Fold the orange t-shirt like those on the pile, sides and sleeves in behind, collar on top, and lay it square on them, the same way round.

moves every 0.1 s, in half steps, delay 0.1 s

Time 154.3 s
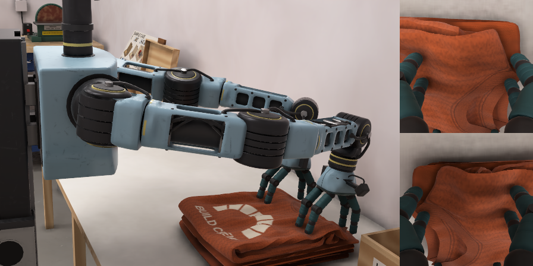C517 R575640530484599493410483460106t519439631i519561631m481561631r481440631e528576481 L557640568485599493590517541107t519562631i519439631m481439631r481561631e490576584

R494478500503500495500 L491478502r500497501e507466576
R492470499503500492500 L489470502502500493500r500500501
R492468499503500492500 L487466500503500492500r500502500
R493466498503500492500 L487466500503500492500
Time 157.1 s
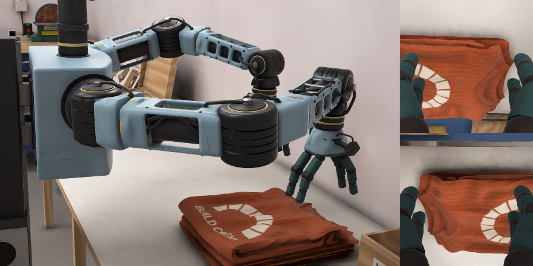C517 R563613512500600500409500459112t519434631i519566631m481566631r481434631e513565450 L537613573500600500591500542112t519566631i519434631m481434631r481566631e472548618

B441496499
B436495499
B434495499
B435495499
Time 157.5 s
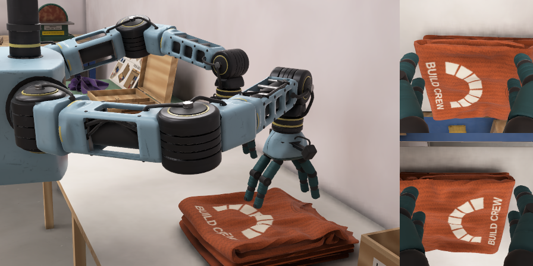C517 R542612503500600500409500459112t519434631i519566631m481566631r481434631e495565443 L516612564500600500591500541112t519566631i519434631m481434631r481566631e455548610

B438495500
B443495500
B450496499
B460497499
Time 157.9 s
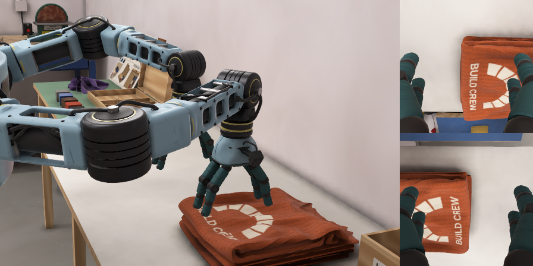C517 R515612491501600500409500459112t519434631i519566631m481566631r481434631e466565431 L489612552500600500591500541112t519566631i519434631m481434631r481566631e426548597

B472497500
B485498500
hold
hold
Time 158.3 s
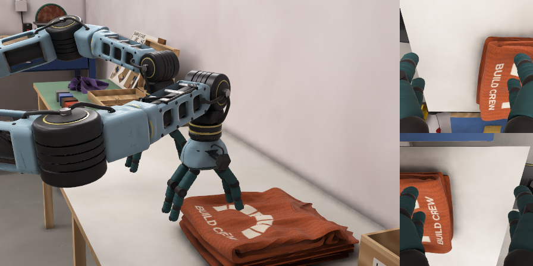C517 R505612487501600500409501459112t519434631i519566631m481566631r481434631e459565427 L480612548500600500591500541112t519566631i519434631m481434631r481566631e419548594

hold
hold
hold
hold
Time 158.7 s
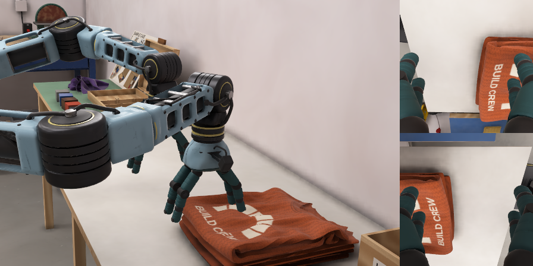C517 R506612487500600500409500459112t519434631i519566631m481566631r481434631e459565427 L480612548500600500591500541112t519566631i519434631m481434631r481566631e419548594

hold
hold
hold
hold
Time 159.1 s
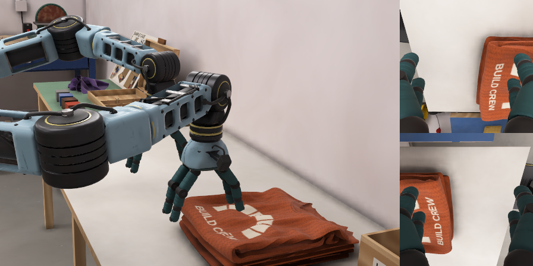C517 R506612487500600500409500459112t519434631i519566631m481566631r481434631e459565427 L480612548500600500591500541112t519566631i519434631m481434631r481566631e419548594

hold
hold
hold
hold
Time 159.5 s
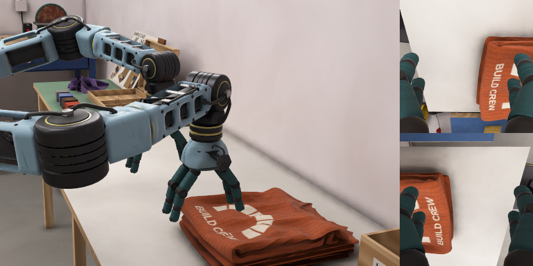C517 R506612487500600500409500459112t519434631i519566631m481566631r481434631e459565427 L480612548500600500591500541112t519566631i519434631m481434631r481566631e419548594

hold
hold
hold
hold
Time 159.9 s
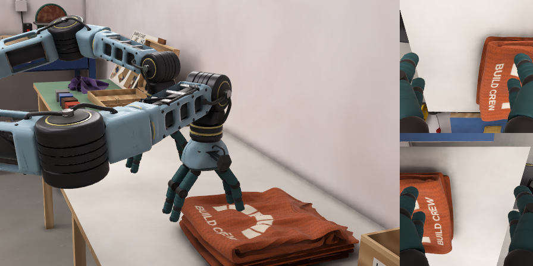C517 R506612487500600500409500459112t519434631i519566631m481566631r481434631e459565427 L480612548500600500591500541112t519566631i519434631m481434631r481566631e419548594

hold
hold
hold
hold
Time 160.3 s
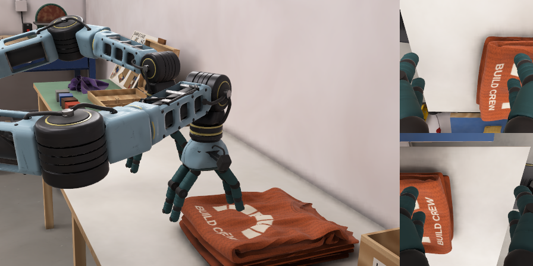C517 R506612487500600500409500459112t519434631i519566631m481566631r481434631e459565427 L480612548500600500591500541112t519566631i519434631m481434631r481566631e419548594

done
